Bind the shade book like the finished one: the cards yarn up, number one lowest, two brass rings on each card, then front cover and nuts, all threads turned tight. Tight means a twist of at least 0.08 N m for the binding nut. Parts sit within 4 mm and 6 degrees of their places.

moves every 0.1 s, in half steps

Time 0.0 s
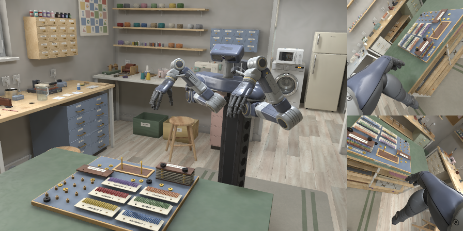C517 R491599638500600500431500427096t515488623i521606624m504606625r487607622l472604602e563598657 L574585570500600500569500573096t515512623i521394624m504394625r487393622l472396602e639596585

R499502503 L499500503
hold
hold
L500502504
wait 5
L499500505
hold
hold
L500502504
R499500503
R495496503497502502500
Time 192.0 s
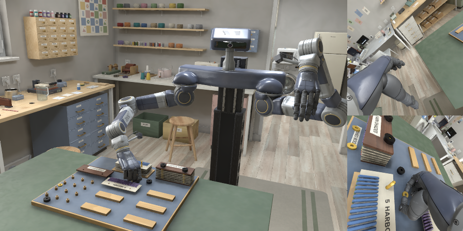C517 R462657535500600499562499422004t517533606i519561607m506543569r490540562l479539556e444600630 L608563493500600500536500593096t515512623i521394624m504394625r487393622l472396602e664573531

Rm500500497r500500497l500500498
hold
R500498504m500500497r500501497l500501498
R500488504
R501476502e495478499
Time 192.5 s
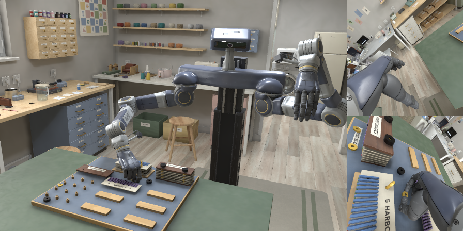C517 R462656535500600500562500422004t518533606i519560607m506544565r490541558l479540553e444599631 L608563493500600500536500593096t515512623i521394624m504394625r487393622l472396602e664573531

R504464507500498500500i501490495m500501498r500501498l500501498e494472501
R511450522500490500500e495468510
R517438536500482500500
R523438547500476500500m500501499r499502499l500501499
R525446550500472500500t501512494i502489495l500501500
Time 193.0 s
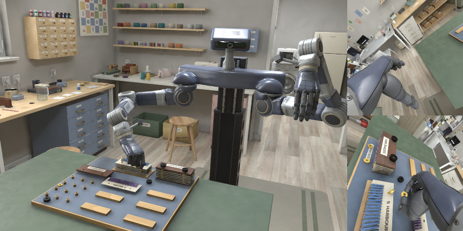C517 R465641542500600500571500430005t518533606i518560607m506545563r490542556l478541551e443592635 L608563493500600500536500593096t515512623i521394624m504394625r487393622l472396602e664573531

R521460543500476500500
R516474530500484500500
R509488515502492499500e499486505
hold
hold
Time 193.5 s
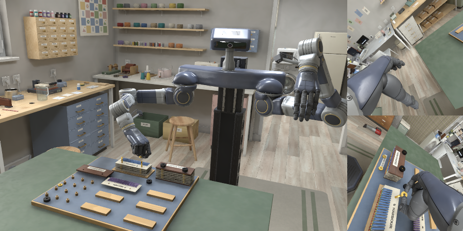C517 R469635548500600500580500440005t518533606i518560608m506545563r490543556l478542551e443589638 L608563493500600500536500593096t515512623i521394624m504394625r487393622l472396602e663573531

hold
R501506502510500497500
R502508503521500492500
R502508503524500493500
R502508503522500494500
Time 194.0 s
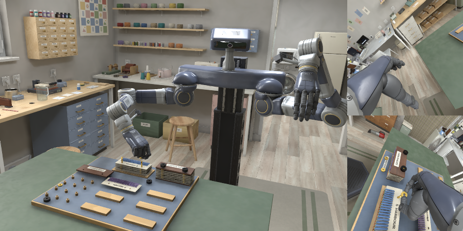C517 R469636549504599512580504440005t518533607i518560608m506545563r490543556l478542551e442588633 L608563493500600500536500593096t515512623i521394624m504394625r487393622l472396602e664573531

R500508504514500496500
R499508503
R501510502
R503512501
R502512499
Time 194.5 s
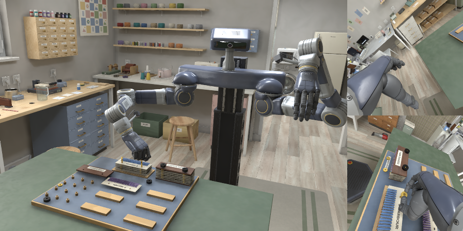C517 R469638550506598518580506440005t518533607i518560608m506545563r490543556l478542551e442588630 L608563493500600500536500593096t515512623i521394624m504394625r487393622l472396602e664573531

R501508497e499494491
R501506497
R502508499
R501510502
R499508503
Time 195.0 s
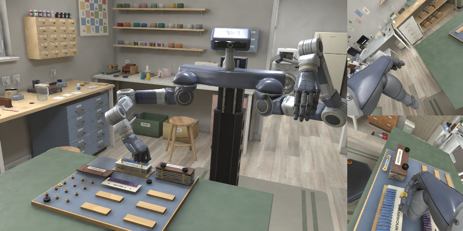C517 R469640549506598518580506440005t518533607i518560608m506545563r490543556l478542551e442589629 L608563493500600500536500593096t515512623i521394624m504394625r487393622l472396602e664573531

hold
hold
hold
R501512502
R501522502
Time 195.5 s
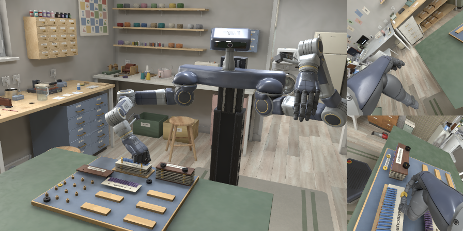C517 R469642549506598518580506440005t518533607i518560608m506545563r490543556l478542551e442589629 L608563493500600500536500593096t515512623i521394624m504394625r487393622l472396602e664573531

R501526502
R501524502t501509496i502491496
R501514502t500503499i500497499
R501506502t500499500i500501500
Rt500498500i499503500
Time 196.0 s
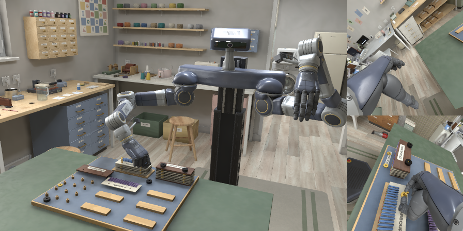C517 R469646549506598518580506440005t518532607i518560608m506545563r490543556l478542551e442592629 L608563493500600500536500593096t515512623i521394624m504394625r487393622l472396602e664573531

Rt500496501i499504500
Rt500494501i499507500m500499503r500499502l500499501
Rm500499506r501497503l501498505
Rt500498499r500499505l500499503
Rt499500499m500500506r500499503l501498505
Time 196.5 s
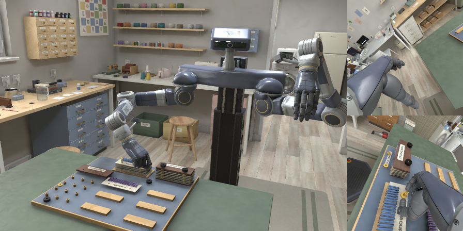C517 R469646549506598518580506440014t518527607i517567608m506544568r490541560l478540555e442592629 L608563493500600500536500593096t515512623i521394624m504394625r487393622l472396602e664573531

Rt499500499m500500505r500501505l501499504
Rm500499505r500499505
hold
Rr500500502l500500502
Rr500500501
Rr500500501
R501498502
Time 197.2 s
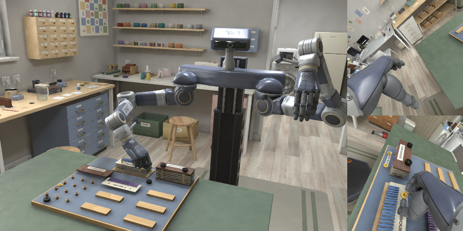C517 R469646549506598518580506440014t517527606i517567608m506543574r490540566l478539560e442592629 L608563493500600500536500593096t515512623i521394624m504394625r487393622l472396602e664573531

R499484503
R496472500500504500500e497476502
R482474497498516501500
R469484491498528501500
R461492489498536501500
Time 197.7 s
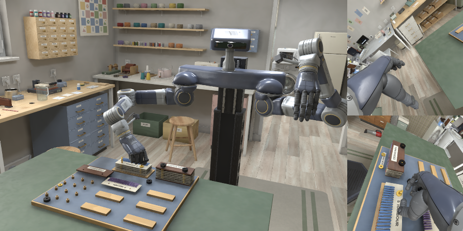C517 R465640548507598517573506431014t517527606i517567608m506543574r490540566l478539560e442589632 L608563493500600500536500593096t515512623i521394624m504394625r487393622l472396602e663573531

R459500490498538501500
R459504490497538502500e502490522
R458504488497538502500
R459504490497536502500
R459506490497536502500
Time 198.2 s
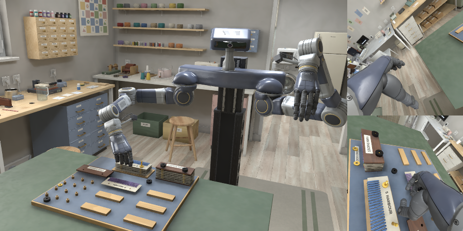C517 R454641544511599511544505410014t517527606i517567608m506543574r490540566l478539560e443588637 L608563493500600500536500593096t515512623i521394624m504394625r487393622l472396602e664573531

R461506489498536504500
R460506487498538504500e500482507
R460506487498538504500
R459504490499536503500
R461504489499536503500
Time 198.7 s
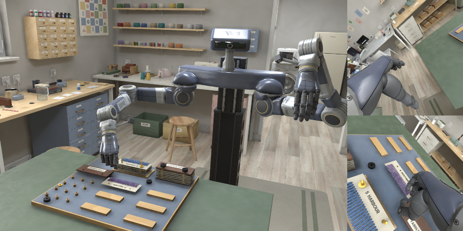C517 R442642540512599506510504401014t517527606i517567608m506543574r490540566l478539560e443585640 L608563493500600500536500593096t515512623i521394624m504394625r487393622l472396602e663573531

R461506489498538504500
R461506489498538504500e499474494
R461506489499536503500
R461504489499536503500
R461504489500538504500
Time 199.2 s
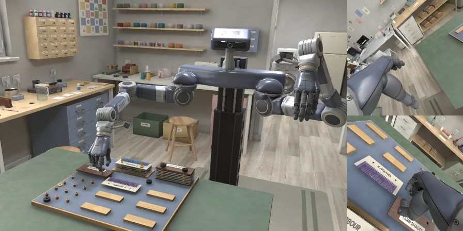C517 R431643537511599501474503403014t517527606i517567608m506543574r490540566l478539560e442580638 L608563493500600500536500593096t515512623i521394624m504394625r487393622l472396602e664573531

R461506489500538504500
R460506487499536503500e498472473
R461506489499536503500
R461504489500538504500
R461504489500538504500
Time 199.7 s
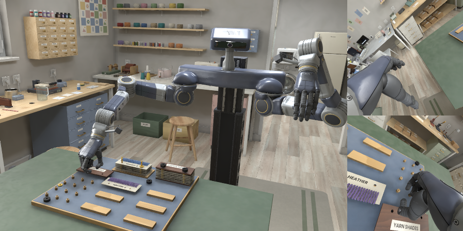C517 R419645533507600498442503418014t517527606i517567608m506543574r490540566l478539560e442574631 L608563493500600500536500593096t515512623i521394624m504394625r487393622l472396602e664573531

R460504487500538504500
R461506486502538503500e502486457
R462506488501538502500e503488454
R461504489501538502500
R461504489502538503500
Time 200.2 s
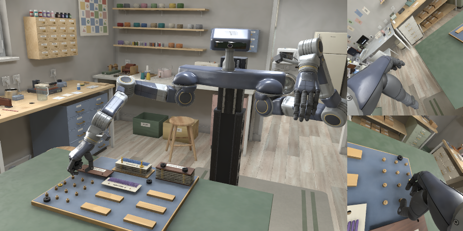C517 R408646529504600497417502444014t517527606i517567608m506543574r490540566l478539560e442571620 L608563493500600500536500593096t515512623i521394624m504394625r487393622l472396602e664573531

R460506487502538503500
R460506487502536503500
R461506489502536503500
R462506488501538502500e513508436
R461506486503538501500
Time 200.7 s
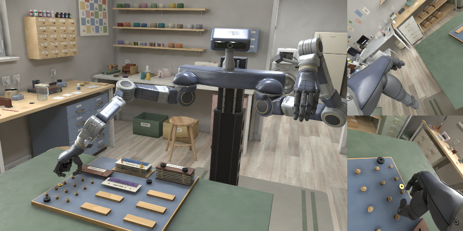C517 R396647525501600498403501477014t517527606i517567608m506543574r490540566l478539560e444574606 L608563493500600500536500593096t515512623i521394624m504394625r487393622l472396602e664573531

R462506488504536502500
R469510491502528503500
R480512493501518502500
R490508499500510500500
hold
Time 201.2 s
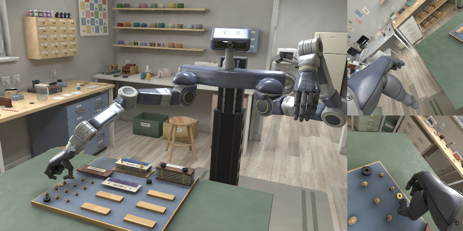C517 R389649523501600500400501499014t517527606i517567608m506543574r490540566l478539560e449580593 L608563493500600500536500593096t515512623i521394624m504394625r487393622l472396602e664573531

hold
hold
R501516497
R501530495
R501530495
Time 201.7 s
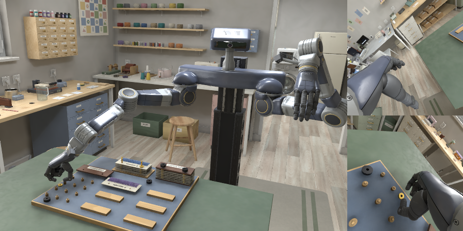C517 R389652522500600500400500499014t517527606i517567608m506543574r490540566l478539560e449582592 L608563493500600500536500593096t515512623i521394624m504394625r487393622l472396602e664573531

R500524500
R501520502
R502518503
hold
hold
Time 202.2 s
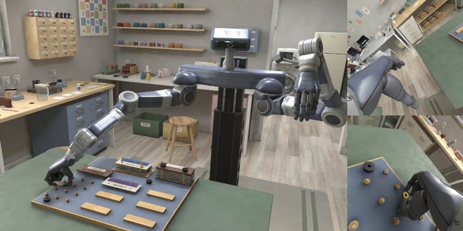C517 R388657522500600499400500499014t517527606i517567607m506543574r490540566l478539560e450585591 L608563493500600500536500593096t515512623i521394624m504394625r487393622l472396602e664573531

Rt500504500i500496501
Rt500505500
Ri500496501
Ri500495500
hold
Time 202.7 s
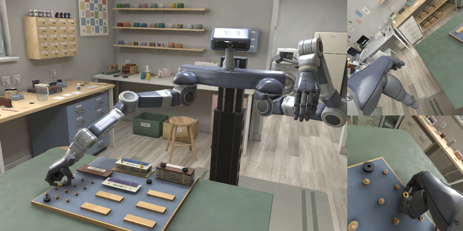C517 R388657522500600499400500499006t517532606i518562607m506543574r490540566l478539560e450585591 L608563493500600500536500593096t515512623i521394624m504394625r487393622l472396602e664573531

Rt500501500i500495500
Rt500502500i500496501
Rt500500499i500499499
Rt501504497i501495497m500500498r500500498l501500498
Rt502509495i502492495m500500497r500500497
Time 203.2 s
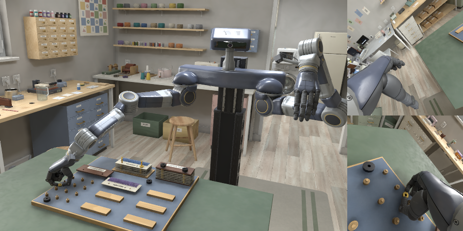C517 R388657522500600499400500499005t517532606i518560607m506543573r490540565l479539559e450585591 L608563493500600500536500593096t515512623i521394624m504394625r487393622l472396602e664573531

Rt502510496i502491496m500500497l501500497
Rt501511495i502489495m500500497r500500497l501500497
R503506501m500500497r500500497
Rm500500497r500500497l500500498
Rm500500497r500500497l500500498
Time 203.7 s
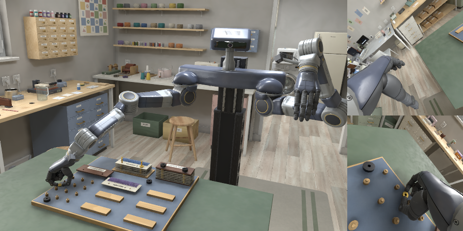C517 R388657522500600499400500499004t518533606i519560607m506543568r490540561l479539555e450585591 L608563493500600500536500593096t515512623i521394624m504394625r487393622l472396602e664573531

R503504501
R503498501m500500497r500501497l500501498
R503488501
R503472505501496502500
R511460510501492502500m500501498r500501498l500501498e489462521 Le496496498
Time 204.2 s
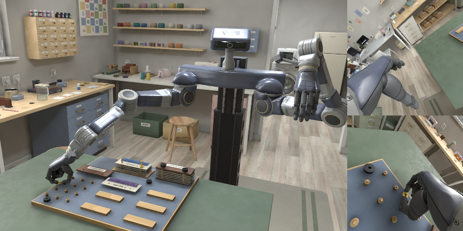C517 R389653522500600500400500497004t518533606i519560607m506543565r490541558l479540553e449583592 L608563493500600500536500593096t515512623i521394624m504394625r487393622l472396602e664573531

R523460519500482500500e481452542
R537466527499470498500
R542476531500464500500m500501499r499502499l500501499
R545484532500464500500
R544490530499464498500
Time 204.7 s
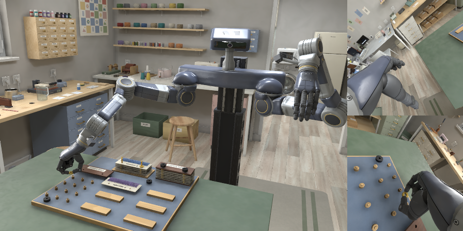C517 R399645529499600500405499469005t518533606i519560607m506545563r490543556l478542551e444572609 L608563493500600500536500593096t515512623i521394624m504394625r487393622l472396602e664573531

R544492530499464498500e492478561
R545490529500464500500e496478556
R545492529500464500500e500478554
R544492530500464500500
R542492531502464499500
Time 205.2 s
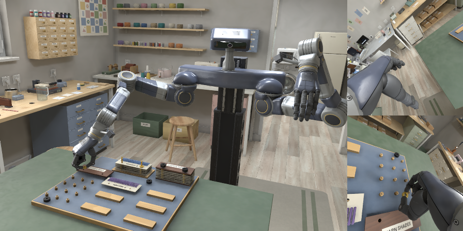C517 R411643537499600500421499438005t518533606i519560607m506545563r490543556l478542550e443566626 L608563493500600500536500593096t515512623i521394624m504394625r487393622l472396602e663573531

R544490530501464497500
R544492530499464498500
R544492530500464500500
R544492530500464500500e509494546
R543492528499464498500e510494543
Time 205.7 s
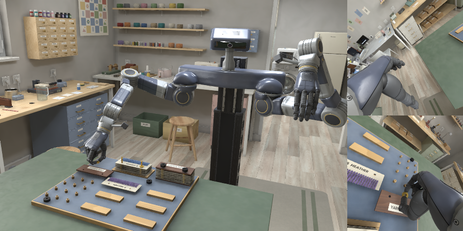C517 R423640544499600500447499415005t518533606i519560607m506545563r490543556l478542550e445565640 L608563493500600500536500593096t515512623i521394624m504394625r487393622l472396602e663573531

R543492528499464498500
R544492530500464500500
R544494530502464499500
R544494530502464499500
R544492530500464500500
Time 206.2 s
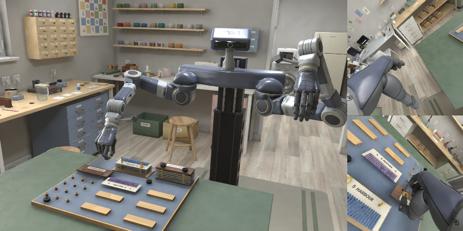C517 R435637552500600500478500402005t518533606i519560607m506545563r490543556l478542550e447568652 L608563493500600500536500593096t515512623i521394624m504394625r487393622l472396602e663573531

R544492530500464500500e512516535
R543492528500464500500
R540492527500466500500
R533494524500472500500
R520498514500484500500
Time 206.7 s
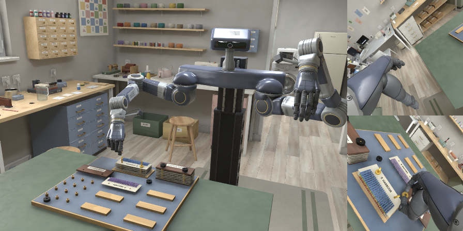C517 R445635559500600500508500400005t518533606i519560607m506545563r490543556l478542550e450574661 L608563493500600500536500593096t515512623i521394624m504394625r487393622l472396602e663573531

hold
hold
hold
R505510504500500493500
R509520507500500488500
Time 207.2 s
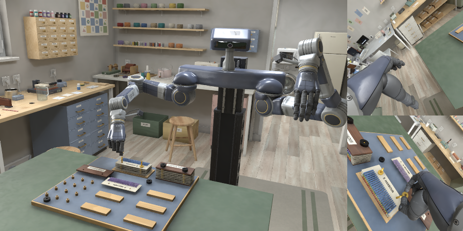C517 R446636559503600500508499400005t518533606i519560607m506545563r490543556l478542550e450576661 L608563493500600500536500593096t515512623i521394624m504394625r487393622l472396602e663573531

R506520506
R501514502
R499510498
R501508497e497496495
R499508498e498492497
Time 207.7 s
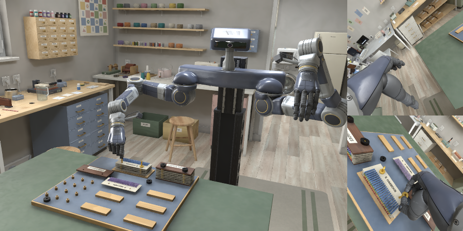C517 R446639559505600500508499400005t518533606i519560607m506545563r490543556l478542550e450579661 L608563493500600500536500593096t515512623i521394624m504394625r487393622l472396602e663573531

R499508498
R500506500
R502504503
R502504503
hold
R501502502
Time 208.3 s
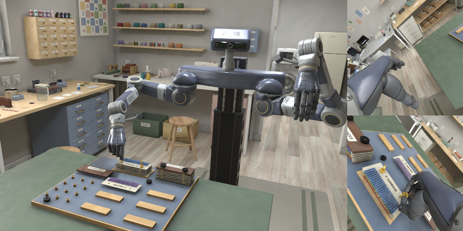C517 R446641558505600500508499400005t518533606i519560607m506545563r490543556l478542550e450579660 L608563493500600500536500593096t515512623i521394624m504394625r487393622l472396602e663573531

hold
R501504502
R501510502
R501518502
R501522502
R501520502t500508496i501491496
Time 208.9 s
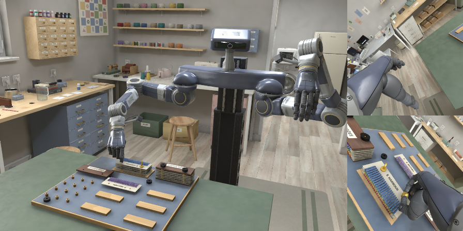C517 R446644559505600500508499400005t518533606i519560607m506545563r490543556l478542550e450581660 L608563493500600500536500593096t515512623i521394624m504394625r487393622l472396602e663573531

R501514502t500503499i500497499
Rt500499500i500501500
Rt500498500i500502500
Rt500496501i500504500
Rt500494501i500506500m500499503r500498502l500499502
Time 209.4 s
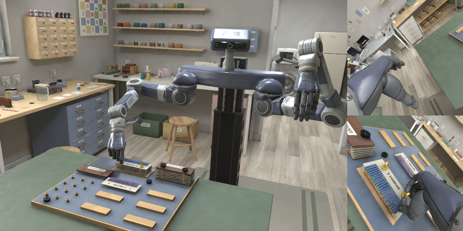C517 R446646559505600500508499400008t518531607i518562608m506545563r490543556l478542550e450582660 L608563493500600500536500593096t515512623i521394624m504394625r487393622l472396602e663573531

Rt500496500i500505500m500498507r500499504l500499503
Ri499503500m500499508r500498507l501498506
Rm500499507l501499503
Ri499501500m500500505r500499503
Rr500500502l501499503
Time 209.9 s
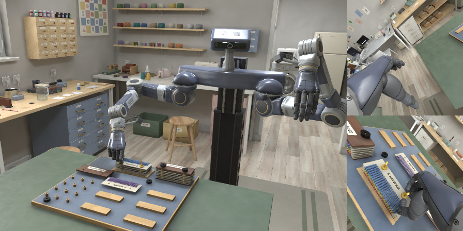C517 R446646559505600500508499400013t518527607i517567608m506543572r490541562l478540555e450582660 L608563493500600500536500593096t515512623i521394624m504394625r487393622l472396602e663573531

Rr500500502l501499504
Rl501499503
Rm500500501r500500502l500500502
Re503528505
Re508568505
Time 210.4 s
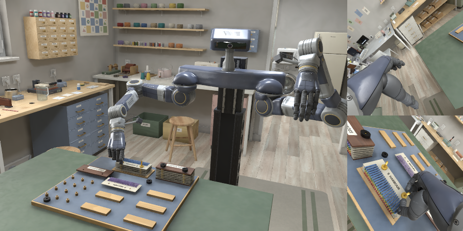C517 R446645558505600500509499400014t518527607i517568608m506543574r490541565l479539560e450584660 L608563493500600500536500593096t515512623i521394624m504394625r487393622l472396602e663573531

Re512582504
Re514582496
Re517582490
Re519580484
Re522578478
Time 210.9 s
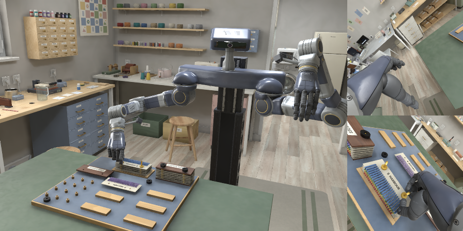C517 R446646559505600499508499400014t518527607i517568608m506543574r490541566l479539560e455608659 L608563493500600500536500593096t515512623i521394624m504394625r487393622l472396602e663573531

Re524576469
Re526570466
Re527566463
Re526562459
Re528556453
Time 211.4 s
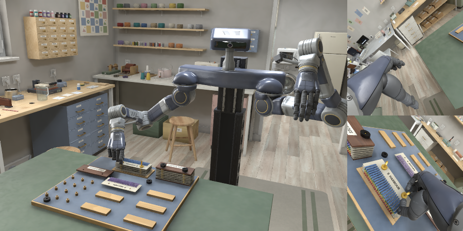C517 R446646559505600499508499400014t518527607i517568608m506543574r490541566l479539560e463628650 L608563493500600500536500593096t515512623i521394624m504394625r487393622l472396602e663573531

R501494502t499498500i500502500e519540458
R501482502e500510477
R501470502498506501500
R499462503499518503500
R499462503500526504500
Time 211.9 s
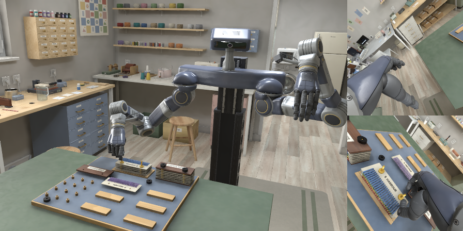C517 R446639559504600499502499400017t517525607i517569608m506543574r490541566l479539560e464632645 L608563493500600500536500593096t515512623i521394624m504394625r487393622l472396602e663573531

R500468500500530504500
R500474500502532503500
R499478503502530503500
R499484503502524503500
R501492502
